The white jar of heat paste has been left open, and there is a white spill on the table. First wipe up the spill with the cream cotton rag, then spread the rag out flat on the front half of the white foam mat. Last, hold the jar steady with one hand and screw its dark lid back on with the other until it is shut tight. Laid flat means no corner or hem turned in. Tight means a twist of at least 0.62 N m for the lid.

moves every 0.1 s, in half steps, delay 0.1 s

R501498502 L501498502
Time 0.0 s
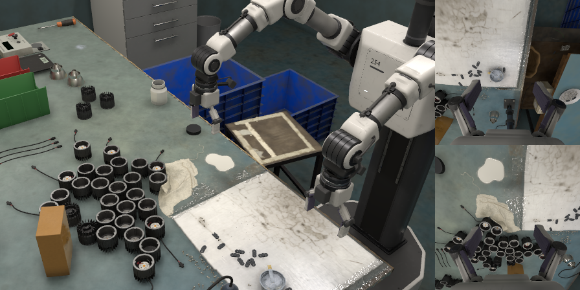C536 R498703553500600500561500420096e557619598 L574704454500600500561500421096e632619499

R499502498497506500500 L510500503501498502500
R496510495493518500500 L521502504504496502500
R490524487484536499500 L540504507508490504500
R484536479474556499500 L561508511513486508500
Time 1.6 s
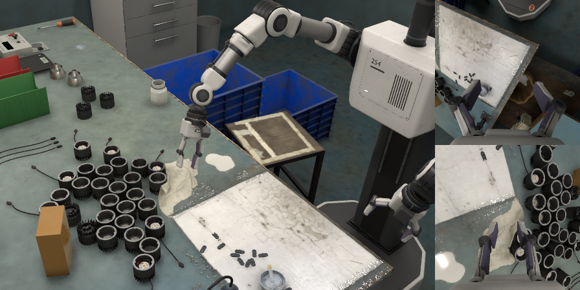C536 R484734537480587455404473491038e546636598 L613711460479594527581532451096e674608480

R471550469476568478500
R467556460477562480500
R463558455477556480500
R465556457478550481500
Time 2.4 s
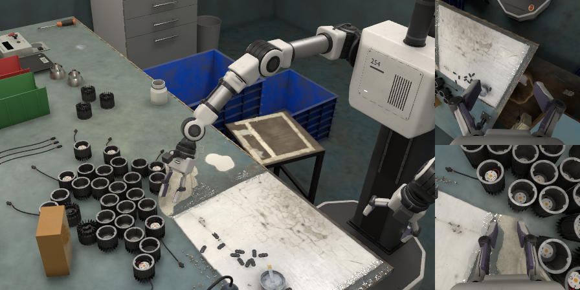C536 R472752524470581451415500552038e543664590 L613711460479594527581532451096e674608480

R501498502498502501500
R502498503
hold
hold
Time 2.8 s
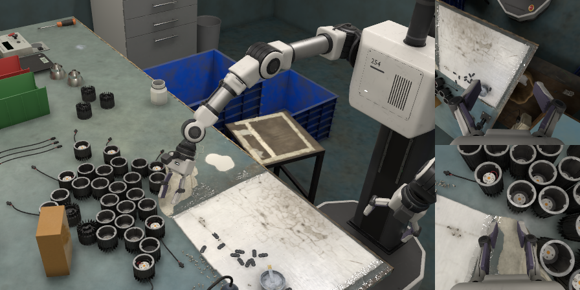C536 R472752524469581451415500553038e543664590 L613711460479594527581532451096e674608480

hold
hold
R505496506 L504496505
hold
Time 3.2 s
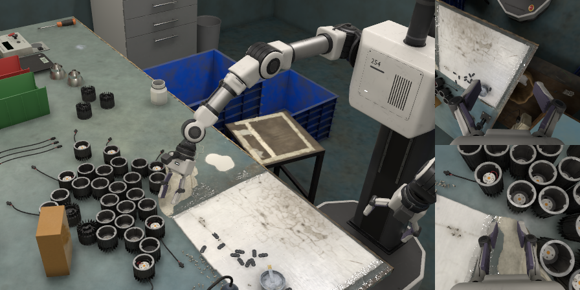C536 R472752524469581450415500553038e543664590 L613711460479594527581532451096e674607480

hold
hold
L500498503
hold
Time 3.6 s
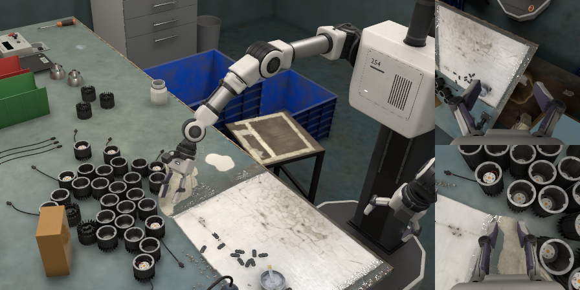C536 R472752524469581450415500553038e543664590 L614711460479594527581532451096e674607480

R502502503
R501506502
R498508501
R498508501
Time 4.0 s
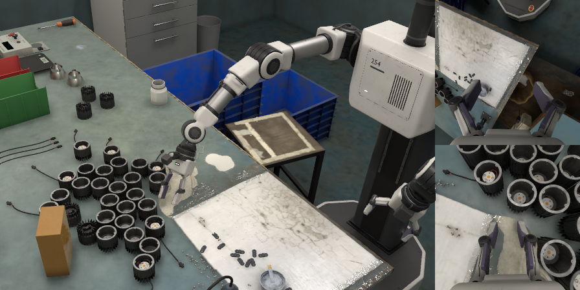C536 R472753524469581451415500553038e543666590 L613711460479594527581532451096e674607480

R500510500
R500510500
R500508500
R501508502
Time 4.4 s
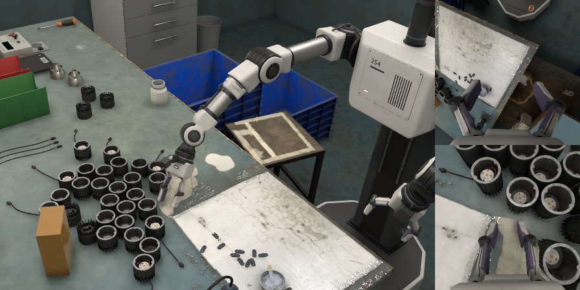C536 R471755523469581451415500553038e543669590 L613711460479594527581532451096e674607480

R502510503
R502510503
R504508505
R504508505
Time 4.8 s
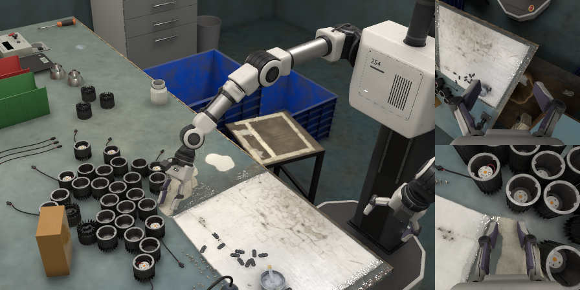C536 R471758523469581451415500553038e543672590 L613711460479594527581532451096e674607480

R502508503
R502510503
R504498505
hold
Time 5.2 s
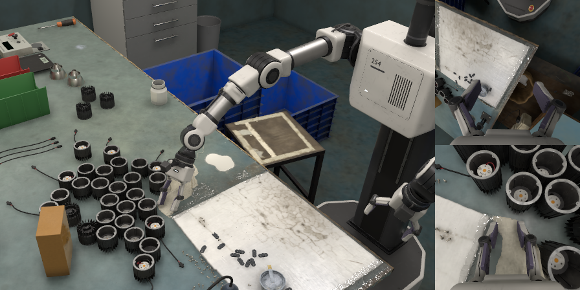C536 R472758523468581451415499553038e543673590 L614711461479594527581532451096e674607480

hold
hold
hold
hold
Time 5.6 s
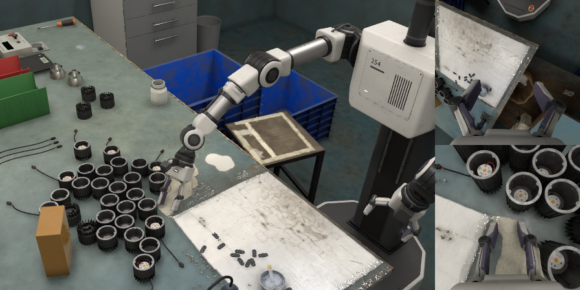C536 R471758523469581451415500553038e543672590 L613711460479594527581532451096e674607480

R502498503500500500490
R502498503500500500490
R502498503500500500490
R504500505499500498490
